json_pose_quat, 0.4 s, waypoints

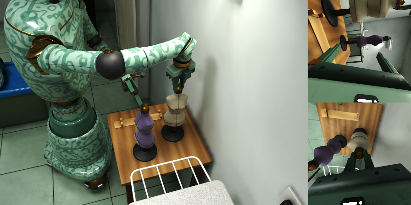R 577 -243 321, -1 0 -100, 84 55 -1, 24. L 396 -117 129, 35 -94 -2, -32 -14 94, 110. Base. Camera 428 -1039 1093, 4 68 -74, 100 -3 3
{"right": {"position": [0.577, -0.243, 0.321], "rotation": [0.002, -0.476, -0.879, 0.003], "gripper": 0.024}, "left": {"position": [0.396, -0.117, 0.129], "rotation": [0.657, 0.714, 0.001, 0.243], "gripper": 0.110}, "base": [0.000, 0.000, 0.000]}

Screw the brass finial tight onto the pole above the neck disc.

{"right": {"position": [0.578, -0.245, 0.321], "rotation": [-0.001, -0.651, -0.759, 0.006], "gripper": 0.037}, "left": {"position": [0.396, -0.117, 0.128]}}
